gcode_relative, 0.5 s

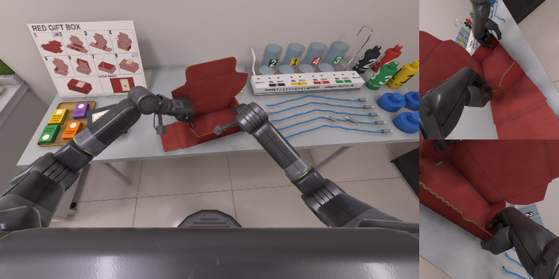R 478 -129 897, 11 -27 -96, 97 25 4, 20, tips 15 23 125, 16 73 126, 6 44 74, -10 40 66, -21 39 60. L 489 92 907, 21 -3 -98, -36 93 -10, 0, tips 11 -45 123, 16 -54 126, 6 -45 63, -10 -43 56, -22 -42 51. Base. Head 0 58. Camera 58 1 1456, 53 0 -85, 0 -100 0

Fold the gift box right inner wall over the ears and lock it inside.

T1 G91 G1 X2.4 Y-0.7 Z0.7 A0.0 B0.0 C0.0 S3.0
T1 M100 (thumb) 0.1 11.4 -2.1
T1 M100 (index) 1.0 -10.8 -2.1
T1 M100 (middle) 0.1 -0.1 -4.8
T1 M100 (ring) 0.2 -0.1 -4.6
T1 M100 (little) 0.9 0.1 -4.1
T2 G91 G1 X0.1 Y-0.3 Z0.0
